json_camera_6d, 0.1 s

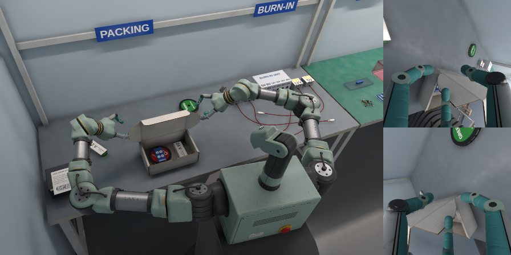R 48 -77 1483, -74 36 56, 49 87 8, 57, tips 0 -38 146, 33 19 147, -28 20 146. L -313 14 1371, 39 7 92, 1 -100 7, 57, tips 0 38 147, 33 -19 147, -27 -20 146. Base. Camera 2006, 5 -67 -74
{"right": {"position": [0.048, -0.077, 1.483], "rotation": [0.460, -0.335, 0.823, 0.488, 0.869, 0.081], "gripper": 0.057, "thumb": [0.000, -0.038, 0.146], "index": [0.033, 0.019, 0.147], "middle": [-0.028, 0.020, 0.146]}, "left": {"position": [-0.313, 0.014, 1.371], "rotation": [-0.920, 0.017, 0.391, 0.011, -0.997, 0.072], "gripper": 0.057, "thumb": [0.000, 0.038, 0.147], "index": [0.033, -0.019, 0.147], "middle": [-0.027, -0.020, 0.146]}, "base": [0.000, 0.000, 0.000]}

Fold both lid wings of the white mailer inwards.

{"right": {"position": [0.037, -0.064, 1.470], "rotation": [0.368, -0.367, 0.854, 0.531, 0.837, 0.131], "gripper": 0.063, "thumb": [0.000, -0.038, 0.146], "index": [0.033, 0.019, 0.147], "middle": [-0.039, 0.020, 0.147]}, "left": {"position": [-0.291, 0.018, 1.369], "rotation": [-0.885, -0.045, 0.463, 0.082, -0.995, 0.061], "gripper": 0.064, "thumb": [0.000, 0.038, 0.147], "index": [0.033, -0.019, 0.146], "middle": [-0.039, -0.019, 0.148]}, "base": [0.000, 0.000, 0.000]}
